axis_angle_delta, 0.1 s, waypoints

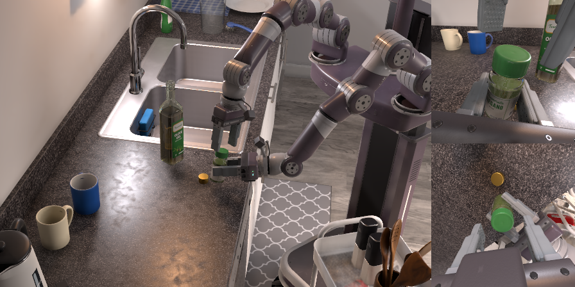R 613 -35 155, 20 5 -98, -97 -15 -21, 62. L 635 -36 77, 79 -60 -10, -61 -77 -17, 43. Camera 1500 1155 1189, -48 -67 -57, -82 57 2

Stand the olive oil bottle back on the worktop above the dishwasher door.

right position: -0.3 -0.3 1.3; rotation: -0.54 0.41 0.74 0.2
left position: 0.2 0.1 0.0; rotation: -0.28 -0.23 0.93 0.5; gripper: 3.4
